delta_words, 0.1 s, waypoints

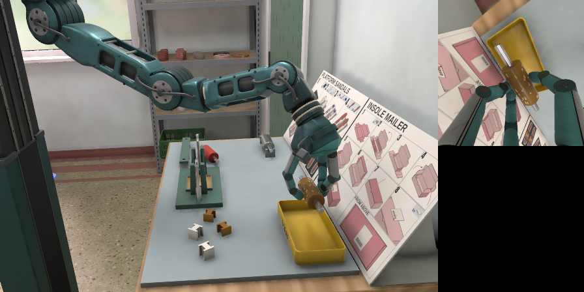R 197 387 710, 14 99 1, -55 7 84, 20, tips 0 -5 153, 37 22 152, -5 3 153. Base. Camera 1413, -1 37 93, 100 4 0

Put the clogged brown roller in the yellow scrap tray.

R down 19 tipaway 0 open 2t500526482i468482487m533481470 B500500500
